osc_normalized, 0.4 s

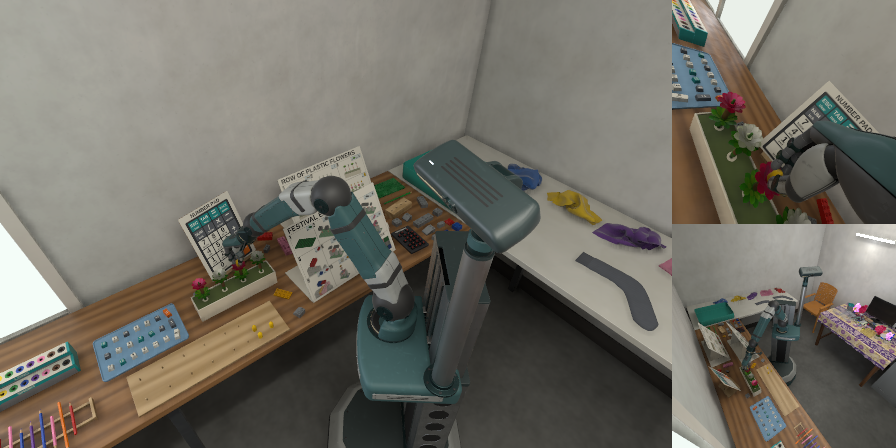R 583 -259 171, 0 0 -100, 88 -47 0, 7, tips 16 35 125, 24 56 125, 6 57 126. Base. Camera 151 690 1192, 6 -75 -66, -100 -6 -3

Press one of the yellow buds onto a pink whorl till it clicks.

[-0.010, -0.008, -0.007, 0.000, 0.000, 0.000, 1.00, 0.000, 0.000, 0.000, 0.000, 0.000, 0.000, 0.000, 0.000, 0.000, 0.000, 0.000, 0.000]
